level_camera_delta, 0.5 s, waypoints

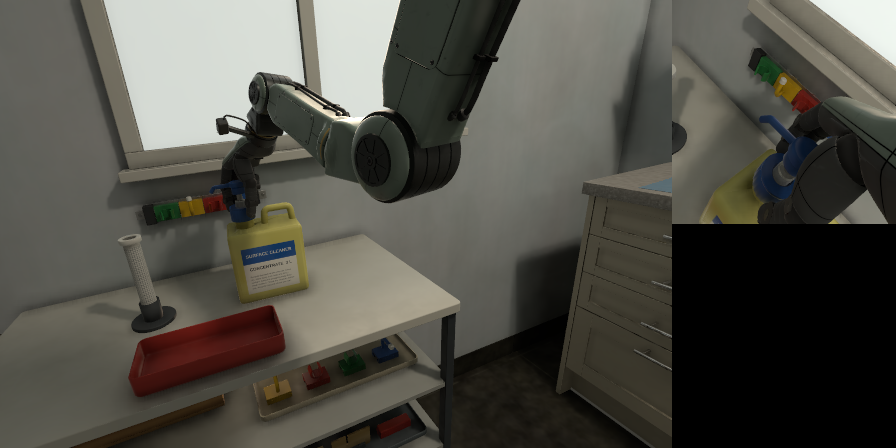R -229 197 729, -9 99 -7, -65 0 76, 62, tips 20 16 149, 31 96 150, 8 96 150, -13 49 77. Camera 414, -3 33 94, 100 8 0

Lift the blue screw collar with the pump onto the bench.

R500501500489564524499t500500500i500500500m500500500r500500501
